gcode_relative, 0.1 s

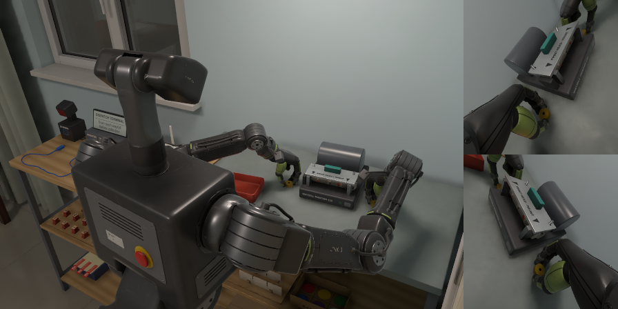R 639 -226 15, 0 -1 -100, 70 72 -1, 17, tips 14 30 124, 24 62 125, 6 63 125, -10 43 56, -22 42 51. L 590 49 17, 0 -1 -100, -91 42 -1, 15, tips 15 -33 124, 24 -65 126, 7 -61 125, -10 -43 56, -22 -42 51. Base. Camera -386 -548 814, 65 56 -51, 62 -79 -6

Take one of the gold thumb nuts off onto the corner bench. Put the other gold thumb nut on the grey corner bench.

T1 G91 G1 X0.0 Y0.0 Z0.0 A0.0 B0.0 C0.0 S2.8
T1 M100 (thumb) -0.9 -5.0 1.1
T1 M100 (index) 0.3 2.8 1.0
T1 M100 (middle) 0.3 2.1 0.2
T2 G91 G1 X0.0 Y0.0 Z0.0 A0.0 B0.0 C0.0 S0.8
T2 M100 (thumb) -1.3 4.8 1.9
T2 M100 (index) 0.2 -2.2 0.1
T2 M100 (middle) -0.7 -0.9 0.2
